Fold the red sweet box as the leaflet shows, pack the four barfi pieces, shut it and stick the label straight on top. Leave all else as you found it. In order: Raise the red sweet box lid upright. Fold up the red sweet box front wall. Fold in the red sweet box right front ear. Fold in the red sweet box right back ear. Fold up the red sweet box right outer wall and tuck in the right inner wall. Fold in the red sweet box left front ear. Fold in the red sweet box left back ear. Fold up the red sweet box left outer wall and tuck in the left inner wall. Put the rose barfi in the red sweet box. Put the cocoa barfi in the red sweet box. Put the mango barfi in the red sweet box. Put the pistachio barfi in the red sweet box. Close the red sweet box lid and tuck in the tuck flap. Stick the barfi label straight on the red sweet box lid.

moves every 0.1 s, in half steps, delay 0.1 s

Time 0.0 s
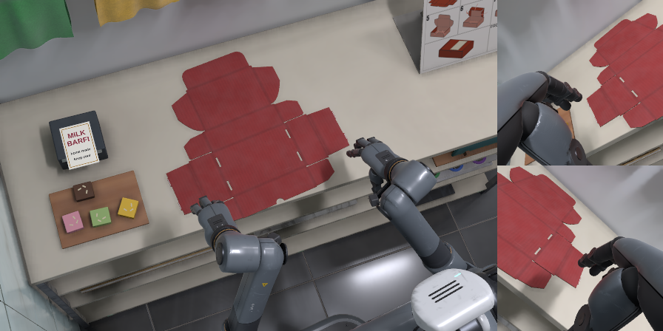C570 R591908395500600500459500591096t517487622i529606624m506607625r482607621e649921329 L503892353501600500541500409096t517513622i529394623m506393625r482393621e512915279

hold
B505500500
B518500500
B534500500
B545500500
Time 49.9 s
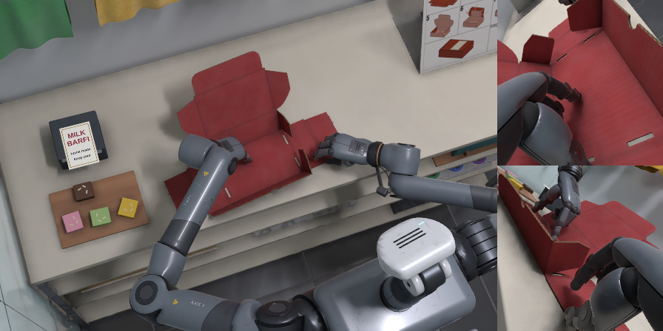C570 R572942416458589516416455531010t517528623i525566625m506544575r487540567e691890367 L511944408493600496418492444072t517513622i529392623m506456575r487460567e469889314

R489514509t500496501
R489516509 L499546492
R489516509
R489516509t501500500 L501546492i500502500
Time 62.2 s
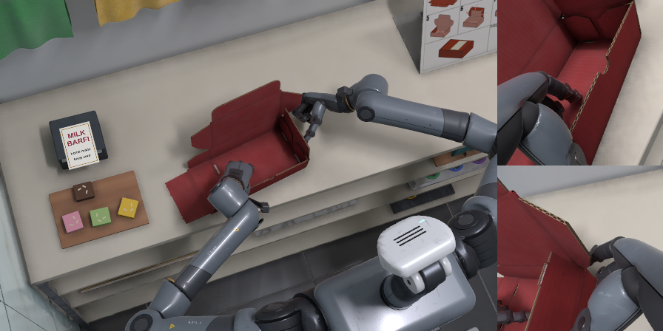C570 R552929432440549437451541577066t518492622i529606623m506544575r487540567e669877400 L520944394507599492481494402066t518508622i529396624m506456575r487460567e467891295

Ri500498501 Li497526504
Ri500497501
hold
Ri499495501
R496502500498502498500i499494502
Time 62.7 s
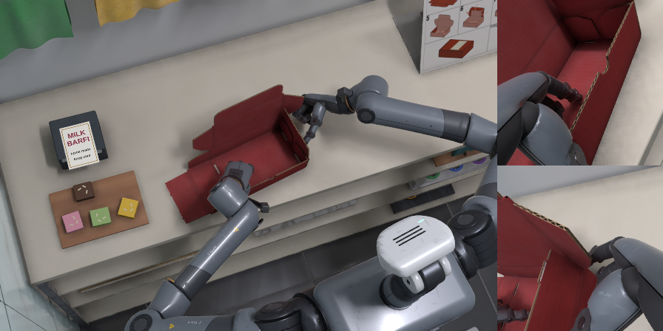C570 R552929432440548436452541577067t518492622i529606623m506544575r487540567e669876399 L520944394507599492481494402066t518508622i529395624m506456575r487460567e467891295

R494500499498510496500i499493502 L494542487
R491500495497520494500i499491503
R487502489501526494500i499491502
R484504486507528493500i499490502 Li497525504
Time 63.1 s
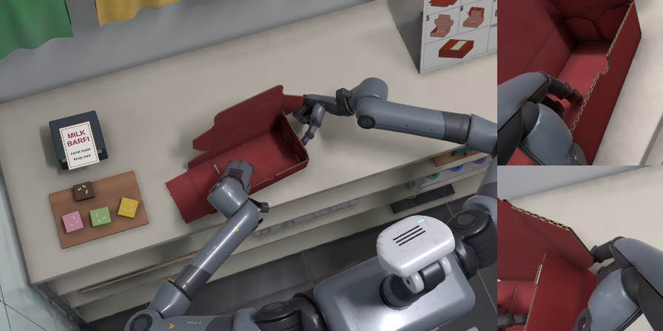C570 R551928431436549441459543580066t517491622i529604624m506544575r487540567e670875399 L520944394507599493481494402065t518508622i529396624m506456575r487460567e467891295

R484506484514526496500i499490502
R484508486518524498500i499490502e509544477 Li498524504
R485508490520518496500i499489503
R485508492519510492500i499489503 Li498523504
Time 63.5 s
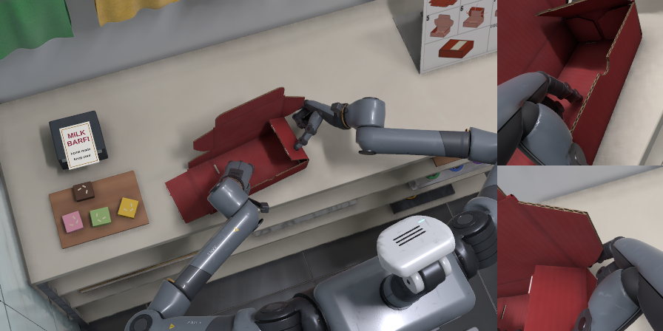C570 R549929430428556459476536590065t517491622i529601624m506544575r487540567e673879396 L520944394507599493481494402065t518508622i529396624m506456575r487460567e467891295

R485506494517508492500
R483506494517506490500
R483510496523502487500 Li498522504
R484512498527500487500
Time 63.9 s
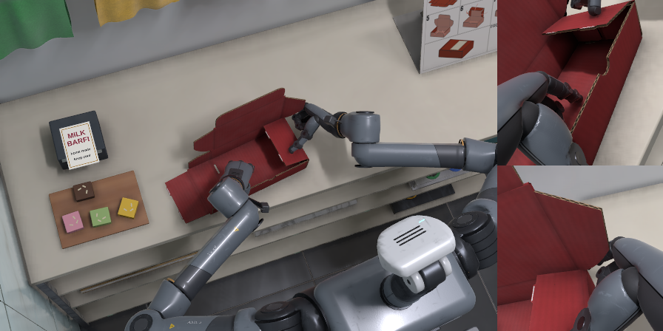C570 R548930430430566472485525596064t519490622i528599626m506544575r487540567e671886394 L520944394507599493481494402065t518508622i529397624m506456575r487460567e467891295

R486514500528500485500t499502500 Li498521504
R486514500526500485500i499494501
R488512499515500490500t498501500
R490508499505498495500t497501500i499495500
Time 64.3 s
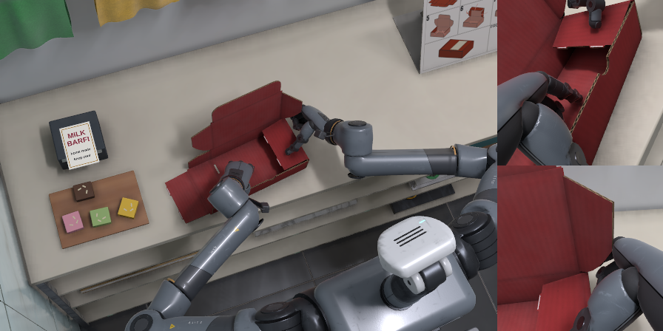C570 R547932430437576487488507599063t519491622i528597626m506544575r487540567e668891393 L520944394507599492481494402065t518508622i529396624m506456575r487460567e467891295

Ri499496500 Li498521504
hold
R492508499 Li498520504
Rt498501500i500496501
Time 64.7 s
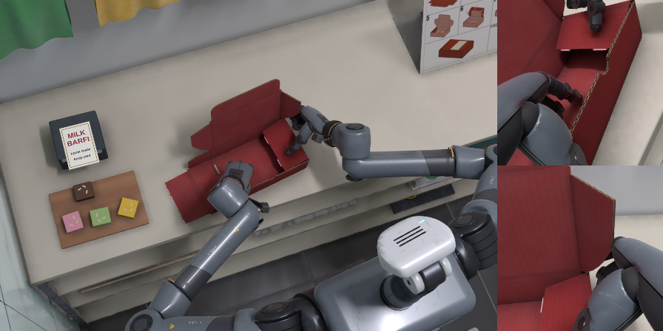C570 R546932430438577488488505599063t518491622i528597625m506544575r487540567e667891393 L520944394507599492481494402065t518508622i529396624m506456575r487460567e467891295

Ri500495501
R494506497509502489500
R498504496520508478500i499494501e477506511 Li498520504
R497502494525512473500i499493502 Li498519504
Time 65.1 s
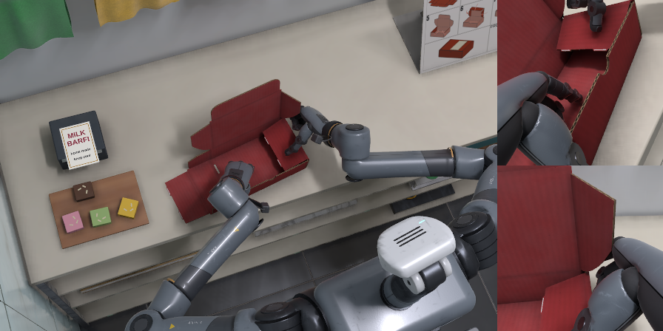C570 R546932430439579491489503599063t518492622i528597625m506544575r487540567e667892393 L520944394507599492481494402065t518508622i529396624m506456575r487460567e467891295

R499500494527512475500t497501500i499492502
R501498494527512475500
R501500494527512473500
R501502494527512473500e455510513
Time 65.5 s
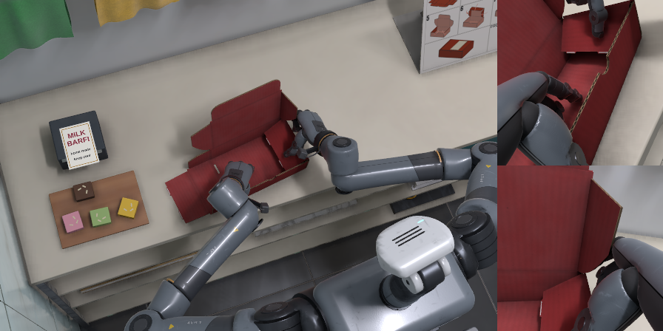C570 R547932429454588511497486599063t518491622i528598626m506544575r487540567e660894396 L520944394507599492481494402066t518508622i529395624m506456575r487460567e467891295

R499502492527512473500i499494501 Li498519504
R497502492527512473500i500497500
R497502492527512475500i500500499
R495502495527512475500i500502500
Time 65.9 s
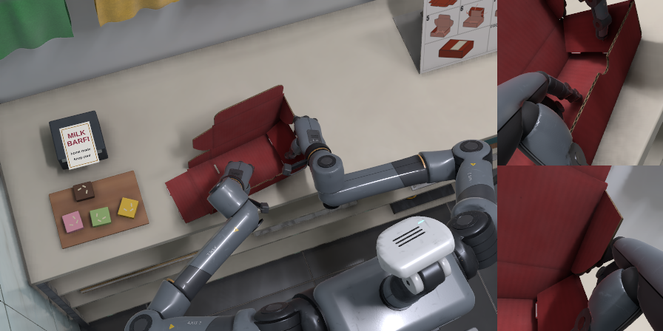C570 R548931428473591532503468595058t518493622i528591627m506544575r487540567e650897398 L520944394507599492481494402066t518508622i529395624m506456575r487460567e467891295

R495504495525512473500i500503500e444506507 Li498519504
R494508497521508471500i500502500
R492512501517504472500i500501500 Li498518504
R492516503513502472500i500502499
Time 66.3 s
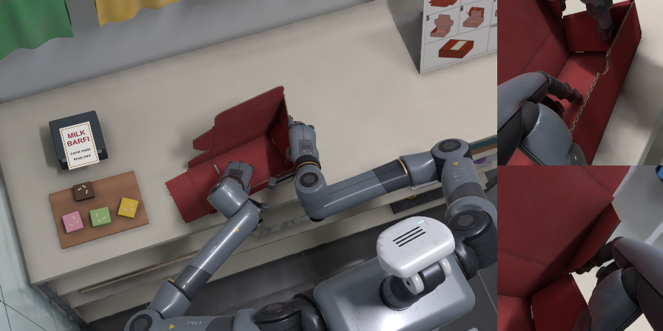C570 R549931427493587549503451587060t517493622i528594627m506544575r487540567e639898399 L520944394507599492481494402066t518508622i529395624m506456575r487460567e467891295

R492516503511502473500t499500500i500502499
R492516503511502471500i500502499
R495516505511502473500i500502500
R505516509508500481500t499500500i500501500e487492506
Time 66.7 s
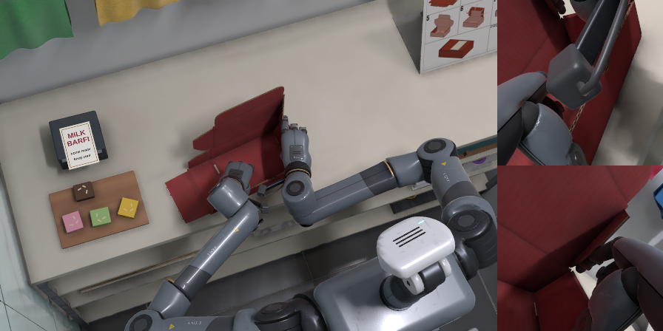C570 R548932426509583555496445583061t517492622i528596626m506544575r487540567e631899399 L520944393507599492481494402066t518508622i529395624m506456575r487460567e467891295

R518518516 L493542489
R527514523i500499500 L491542489t499503501
R529514525t494501500i500499500 L486540488t499504500i498520505
R527514527 L484540486
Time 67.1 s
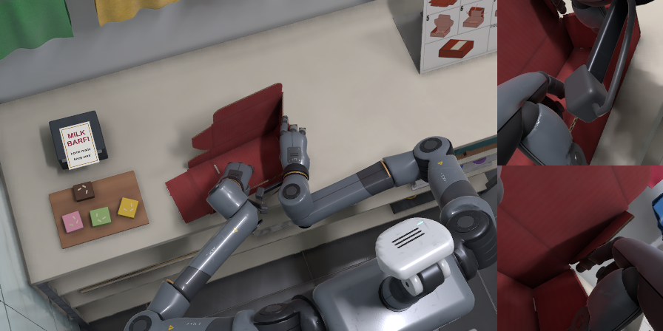C570 R550933426516580558491443582064t524490622i528597626m506544575r487540567e631898400 L520944393508599492480494402068t517509622i529393623m506456575r487460567e467891295

R527516525503500494500t490503500 L482540486i498523506
R527520525t487504500 Lt500501499
R523524523t485504500i500499500 L485538490481498506500t500500499i498525506
R516530520t484505501 L483538490i497526506
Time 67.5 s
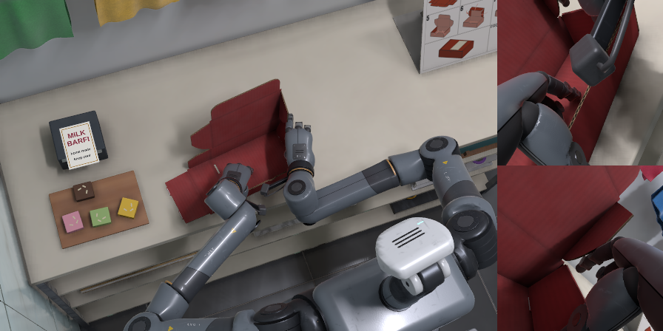C570 R553933428516581557493444582066t529488621i528596626m506544575r487540567e634898400 L519944392508599492479493402072t517512622i529391622m506456575r487460567e467890294

R512530517t483505501 L485538490t500498500i497527506
R503522512t481505500 L489538489t500497501
R495516507t480505499 L493538493t500496502i497529507
R488508503t480505499i500499501 L495538495t500496502i497530507
